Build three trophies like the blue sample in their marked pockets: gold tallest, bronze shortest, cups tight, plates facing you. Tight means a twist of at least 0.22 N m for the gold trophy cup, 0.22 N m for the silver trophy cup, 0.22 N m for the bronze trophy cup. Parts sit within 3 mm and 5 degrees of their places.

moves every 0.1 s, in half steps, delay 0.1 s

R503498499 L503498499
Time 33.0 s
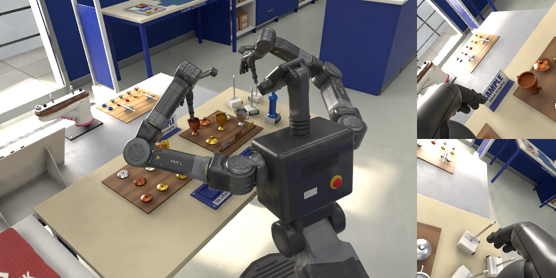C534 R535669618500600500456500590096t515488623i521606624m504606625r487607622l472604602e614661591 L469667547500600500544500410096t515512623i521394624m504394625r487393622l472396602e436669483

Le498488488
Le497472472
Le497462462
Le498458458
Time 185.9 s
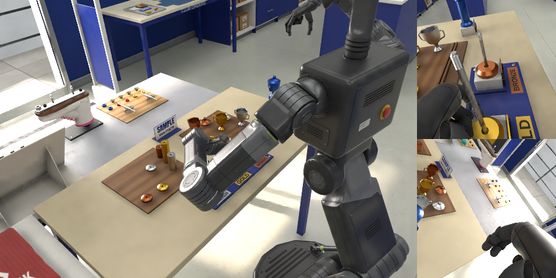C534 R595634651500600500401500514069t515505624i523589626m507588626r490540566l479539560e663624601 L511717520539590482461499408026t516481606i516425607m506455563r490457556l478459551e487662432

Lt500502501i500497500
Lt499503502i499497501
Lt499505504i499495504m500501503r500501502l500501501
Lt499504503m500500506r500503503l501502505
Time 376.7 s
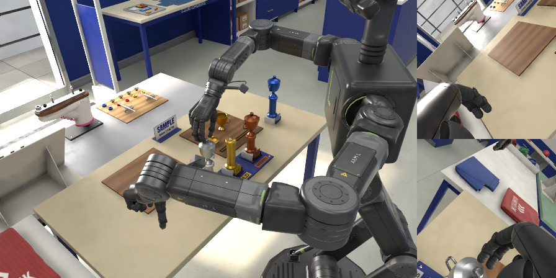C534 R489663497496600496437494422025t515527624i524567625m506567625r490540566l479539559e544611587 L459654402500600499558499418065t515493624i524413626m506413625r490460566l479461559e544609359

R514500595501494498500t500485500i500514500m500514500e555506560
R517528618501492498500t500483500i500517500m500516500e569516568
R518540621501492498500t500485500i500514500m500514500
R518548621501492498500
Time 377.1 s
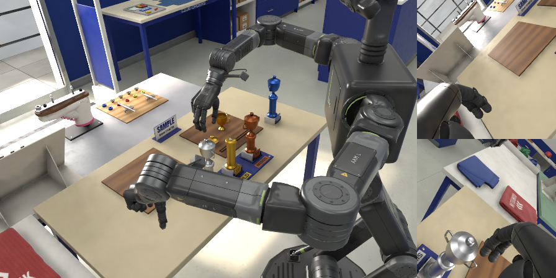C534 R491662514496600496440494420053t515513624i524581626m507581625r490540566l479539559e554611597 L459654402500600499558500418065t515493624i524413626m506413625r490460566l479461559e544609359

R518544616503492499500
R518546616503494499500
R517546618503494499500e560520532
R516548620503492497500e553518525
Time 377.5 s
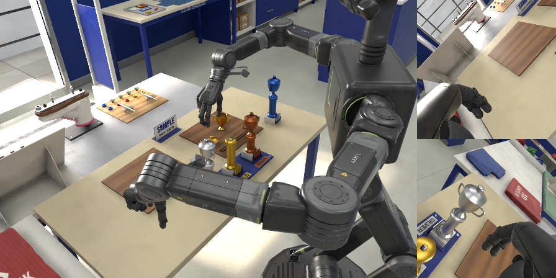C534 R494672538497600497444496417071t515504624i524589625m507589625r490540566l479539559e569618608 L459654402500600499558500419065t515493624i524413626m506413625r490460566l479461560e544610359

R516546620503492499500e548516520
R518546616501492498500e545516517
R519548619501492498500e534514512
R516544616503492499500e523512508
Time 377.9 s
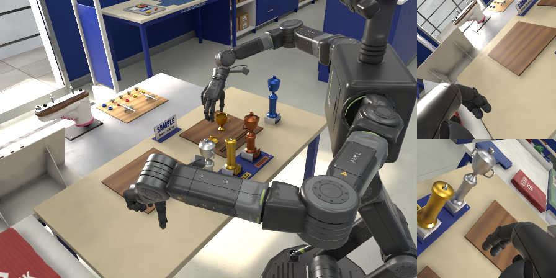C534 R498682563499600498448497414071t515503624i524589625m507589625r490540566l479539559e580622613 L459654403500600499558499418065t515493624i524413626m506413625r490460566l479461560e544610359

R516546616503492499500
R516544616503494499500
R516544609503494499500
R512544579503494499500
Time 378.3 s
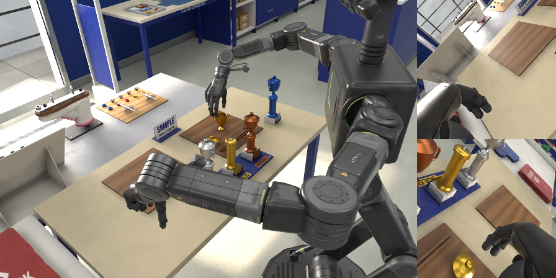C534 R501692587500600499453499412071t515503624i524589625m507589625r490540566l479539559e584625614 L459654403500600499558499419065t515493624i524413626m506413625r490460566l479461560e544610359

R509540550
R504522521
R504506506
R503498499
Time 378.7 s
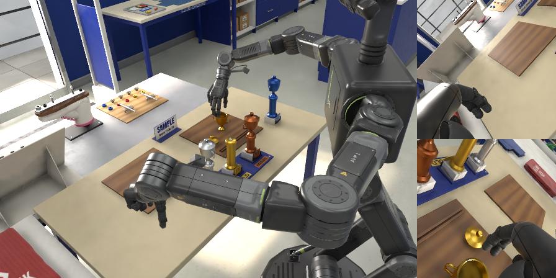C534 R503700600500600499455500411071t515503624i524589625m507589625r490540566l479539559e583628613 L459654403500600499558499418065t515493624i524413626m506413625r490460566l479461560e544610359

hold
R501502498t500504500i500497500m500497500
R501518498t500505500i500498500m500498500
R501534498t501511500i500495500m500495500r500500498l500500499
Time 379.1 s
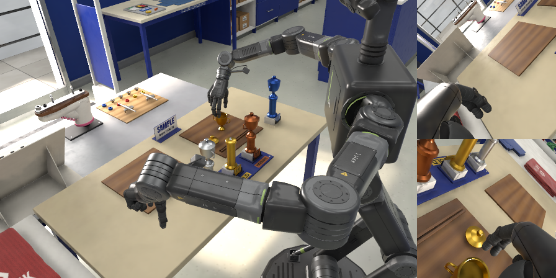C534 R503700599500600500455500411070t515504624i524589625m507589625r490540566l479539559e583629613 L459654403500600499558499419065t515493624i524413626m506413625r490460566l479461560e544610359

R501536498t500502500i500499500m500499500r499500500l500500501
R501530498t500507500i500495500m500495500r500500499l500500499
R502516501t500501500i500498500m500497500r500500501l501500501
R502506501t500507500i500492500m500492500
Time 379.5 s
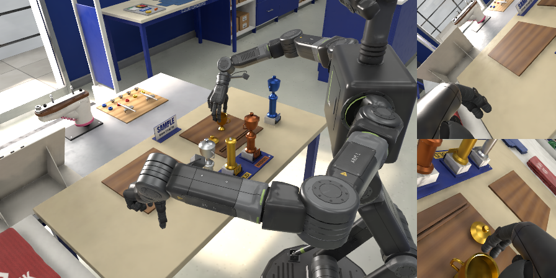C534 R503707599501600500455500411059t515511624i524585625m506585625r490540565l478539559e581632612 L459654403500600499558499418065t515493624i524413626m506413625r490460566l479461560e544610359

R503500499t500511500i500489500m500489500
Ri500488500m500488500
Rt500505499i500500499m500499499r500500499l500500499
R502500501t501514497i499498499m500497498r500500497l500500497
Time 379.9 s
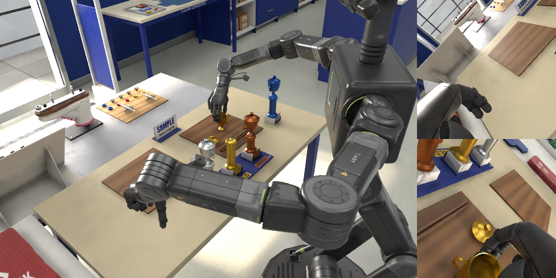C534 R503708599500600500455500411048t515514625i524577626m506577626r490540566l479539560e581632611 L459654403500600499558499418065t515493624i524413626m506413625r490460566l479461559e544610359

R502494501t502522496i499495499m500494498
R501472498t502519497i499492499m499492498r500500497l501500497e503482503
R502446494t501520497i499488499m499488498r500500497l501500498
R503424482500498500500m500487497l501500498
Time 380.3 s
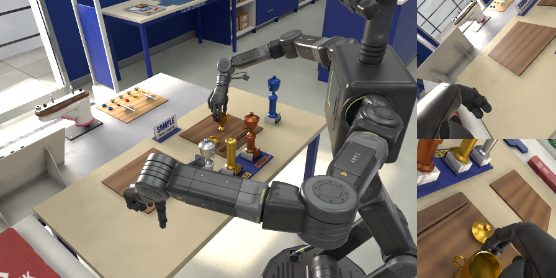C534 R503707599501600500455500411047t515518624i524580625m506580625r490540563l479539557e581631612 L459654403500600499558499418065t515493624i524413626m506413625r490460566l479461560e544610359

R507412464500488500500m500488497r500500497l500500498
R508414436500464500500t502521496l500500498
R510426411500442500500
R509440393500432500500r500501498l500501498e452484484
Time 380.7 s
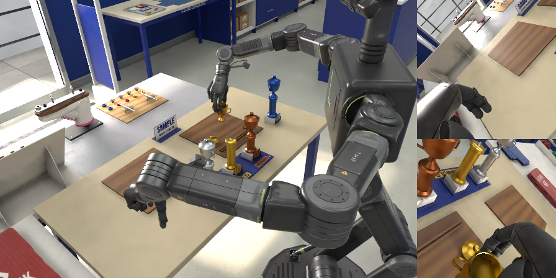C534 R504690592500600500465500406047t515516625i524578626m506578625r490540560l479540554e583625613 L459654403500600499558499418065t515493624i524413626m506413625r490460566l479461560e544609359

R512448385500432500500e441484479
R512454385498436499500e437488473
R515454384498436499500m500490498r500501498l500501499e432490466
R514454386498436499500e428488460
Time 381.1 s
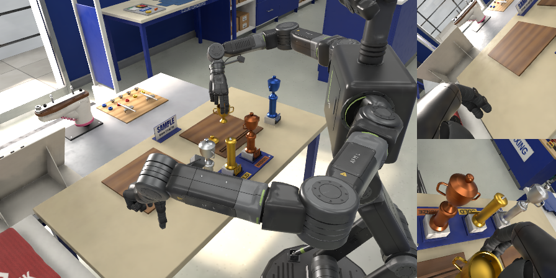C534 R505680569500600500512500401047t515516625i524578626m506578625r490541558l479540552e573622609 L459654403500600499558499419065t515493624i524413626m506413625r490460566l479461560e544610359

R514456386501434498500
R513456384501434498500r499502499l500501499
R513452384498436499500
R514456386498438499500e421484425
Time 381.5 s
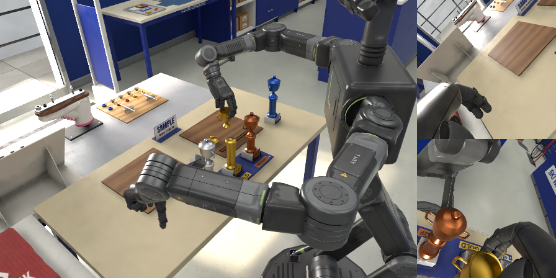C534 R508670545500600501556500417047t515516625i524578626m506578625r490542556l478542551e557620600 L459654403500600499558499419065t515493624i524413626m506413625r490460566l479461559e544610359

R514460397500442500500e427482421
R510480420500454500500e444488433
R509502449498470499500e462500451
R506506481498486499500
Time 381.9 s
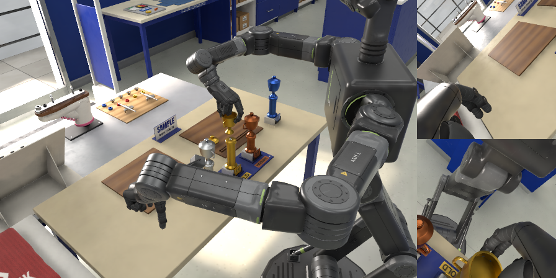C534 R510663524501600501584500446047t515516624i524578626m506578625r490543556l478542551e543617585 L459654402500600499558499418065t515493624i524413626m506413625r490460566l479461559e544609359

hold
R503498503
hold
hold
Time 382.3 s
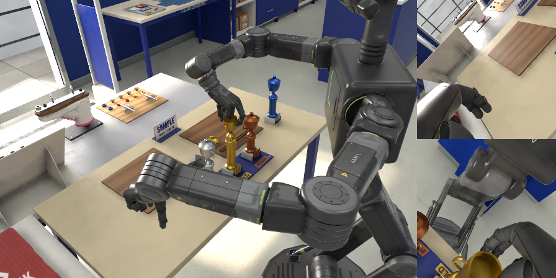C534 R510664521501600500588499452047t515516624i524578626m506578625r490543556l478542551e541617582 L459654403500600499558499418065t515493624i524413626m506413625r490460566l479461559e544609359

R502500501499500497500
R501502503
R501504503
R503508503
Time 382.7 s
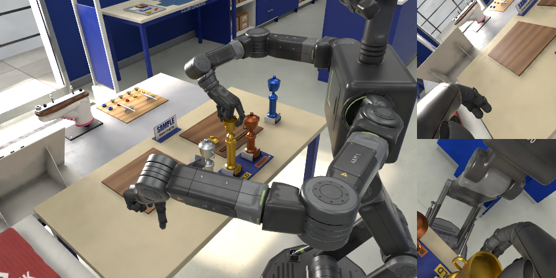C534 R510665521502600500588498452047t515516624i524578626m506578625r490543556l478542551e541618582 L459654402500600499558500419065t515493624i524413626m506413625r490460566l479461560e544609359

R504510502
R504510502
R502508501
R501506503
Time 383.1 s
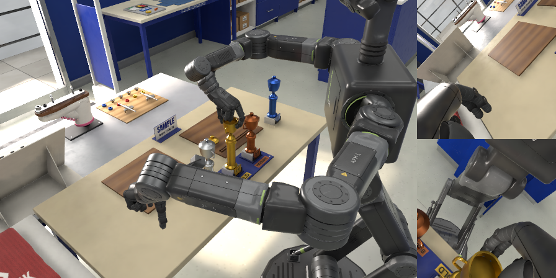C534 R510667521502600499588498452047t515516624i524578626m506578625r490543556l478542551e541619582 L459654402500600499558499418065t515493624i524413626m506413625r490460566l479461559e544609359

hold
R504498502
hold
hold
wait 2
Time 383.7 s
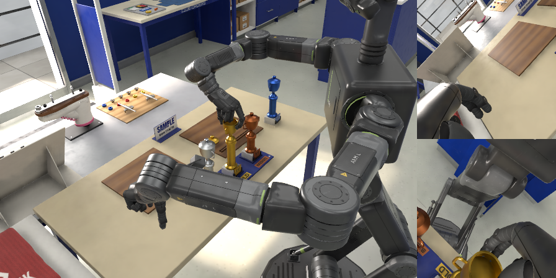C534 R510667521502600500587498452047t515516624i524578626m506578625r490543556l478542551e541619582 L459654402500600499558499418065t515493624i524413626m506413625r490460566l479461559e544609359

hold
R503500503500544500500
R503500503500588500500t501522495m500489497
R504500506500608500500e564500575
R502502505498610499500
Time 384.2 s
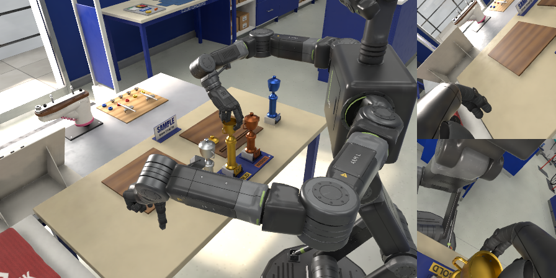C534 R510667521502600499562498422047t515517624i524578626m506578625r490543556l478542551e545620588 L459654402500600499558500418065t515493624i524413626m506413625r490460566l479461559e544609359

R502500505497612501500e575488569
R503500503499610502500
R503500503499598502500e561470546
R503500503499588502500
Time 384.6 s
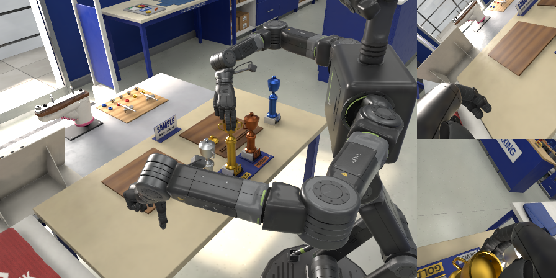C534 R510667521501600498490498401047t515517624i524578626m506579625r490543556l478542551e560618602 L459654402500600499558499419065t515493624i524413626m506413625r490460566l479461560e544610359

R503500503500582500500
R504502502500578500500e519472510
R504502502500574500500t503522496i498489498e506470501
R504502502500574500500
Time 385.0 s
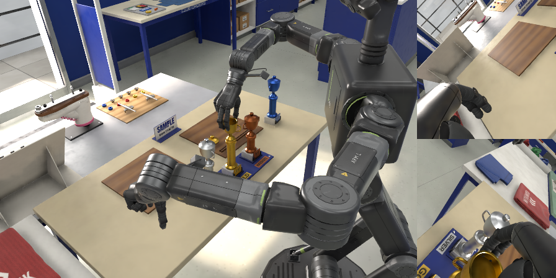C534 R510667521499600498437498422046t515517624i524578626m506579625r490543556l478542551e567612607 L459654402500600499558500419065t515493624i524413626m506413625r490460566l479461559e544610359

R504502502500580500500
R504502502500584500500
R503502503500592500500
R501502503500604500500e422498443
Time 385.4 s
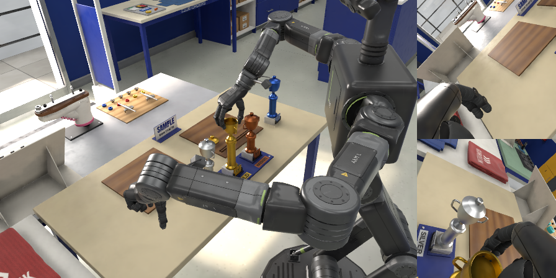C534 R511668521498600498405498468047t515517624i524578625m506578625r490543556l478542551e565610605 L459654402500600499558500418065t515493624i524413626m506413625r490460566l479461560e544610359

R502502501503610499500
R502502501503610499500t502520496i499490499m500490498e406500410
R502500501502580501500t501509499i499496500m500496499
R503498503503538499500t500499500i500501500m500501500
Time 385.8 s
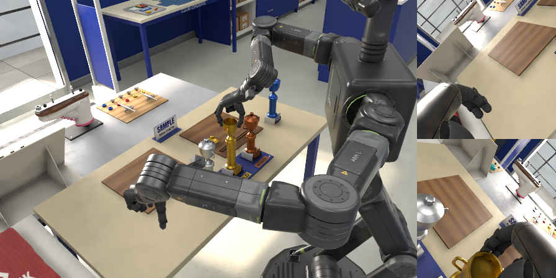C534 R510668521497600499409498541047t516516624i524578625m506578625r490543556l478542551e548610591 L459654402500600499558499418065t515493624i524413626m506413625r490460566l479461559e544609359

R502492505i500501500
R502486505500500496500t500499500i500502500m500502500
R501478503500468496500t500499500i500502500m500502500
R502474501502426496500t500497500i500504500m500504500
